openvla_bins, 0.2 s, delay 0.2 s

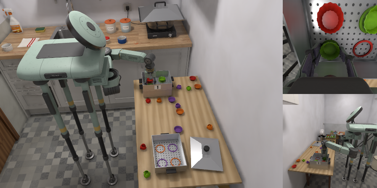R 73 -73 1746, 4 75 66, 100 -7 1, 56. Base. Camera 1311, -4 -75 -66

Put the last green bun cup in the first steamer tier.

128 128 128 128 128 128 150 128 128 128
